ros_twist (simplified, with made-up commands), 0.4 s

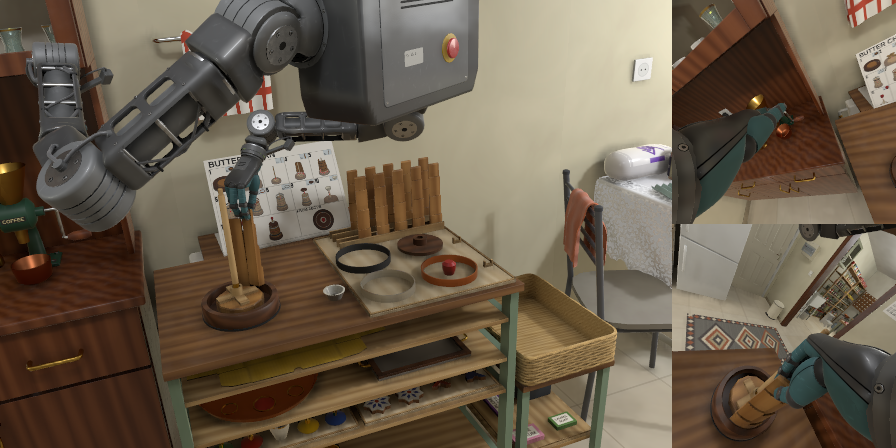R 450 5 237, 0 10 -99, -23 97 10, 3, tips 15 37 124, 23 55 125, 6 54 125, -10 43 56. L 543 339 458, 0 -1 -100, -98 17 0, 28, tips 55 -104 74, 26 -143 97, 4 -150 106, -17 -142 101. Base. Camera -644 834 749, 64 -67 -38, -74 -66 -8

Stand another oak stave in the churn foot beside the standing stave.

right_twist: {linear: {x: 0.000, y: 0.006, z: -0.024}, angular: {x: -0.01, y: 0.00, z: 0.04}}
right_gripper: {position: 0.000}
right_thumb: {thumb_x: 0.000, thumb_y: 0.000, thumb_z: 0.000}
right_index: {index_x: 0.000, index_y: 0.000, index_z: 0.000}
right_middle: {middle_x: 0.000, middle_y: 0.000, middle_z: 0.000}
right_ring: {ring_x: 0.000, ring_y: 0.000, ring_z: 0.000}
left_twist: {linear: {x: 0.000, y: 0.000, z: 0.000}, angular: {x: 0.00, y: 0.00, z: 0.00}}
left_gripper: {position: 0.027}
left_thumb: {thumb_x: 0.000, thumb_y: 0.000, thumb_z: 0.000}
left_index: {index_x: 0.000, index_y: 0.000, index_z: 0.000}
left_middle: {middle_x: 0.000, middle_y: 0.000, middle_z: 0.000}
left_ring: {ring_x: 0.000, ring_y: 0.000, ring_z: 0.000}
cmd_vel: {linear: {x: 0.000, y: 0.000}, angular: {z: 0.000}}
